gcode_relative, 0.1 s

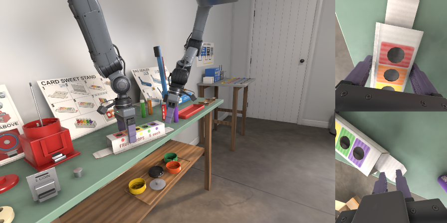R 210 55 899, 24 28 -93, 18 -95 -24, 22. L 330 226 888, -1 1 -100, 82 -58 -1, 78. Base. Camera -29 788 1176, 30 -91 -29, -95 -29 -6

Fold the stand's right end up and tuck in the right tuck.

T1 G91 G1 X-1.2 Y-1.1 Z0.9 A0.9 B0.8 C-3.8 S22.0
